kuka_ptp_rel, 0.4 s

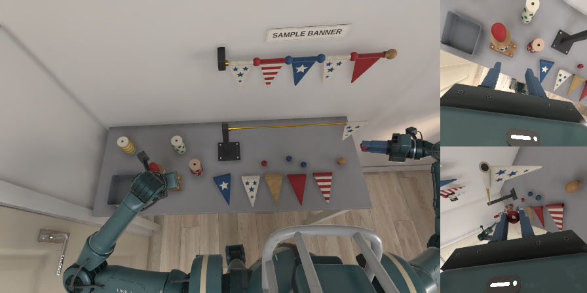R joints 26 59 -4 87 -60 83 27, 483 -337 197, 30 87 -40, -14 -38 -92, 24. L joints 50 83 -21 130 -92 104 53, 364 363 243, 35 7 -94, 19 -98 0, 52. Torso joints 404. Base. Camera 136 146 990, 42 4 -91, -2 -100 -5

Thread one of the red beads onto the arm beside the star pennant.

R: PTP_REL {A1 11.10, A2 -5.01, A3 -2.45, A4 -20.97, A5 5.82, A6 6.10, A7 0.77}
R: GRIP(0.4)
